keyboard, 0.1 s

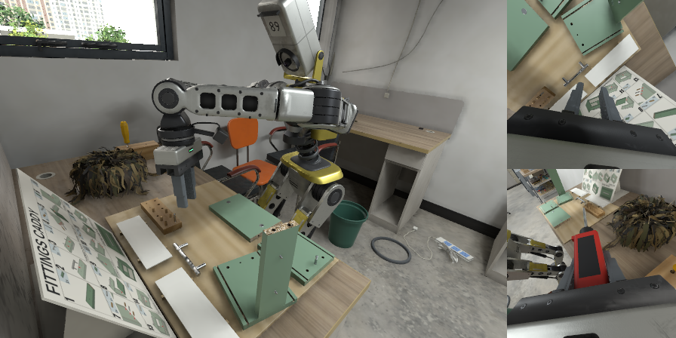R -371 305 1188, 21 52 -83, -97 0 -24, 42. L -126 296 461, 10 99 -9, -22 -7 -97, 30. Base. Camera 533, 3 43 90, 100 -6 0

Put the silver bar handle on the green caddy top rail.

R> x10 L> a2 f3 w1 k1 q4
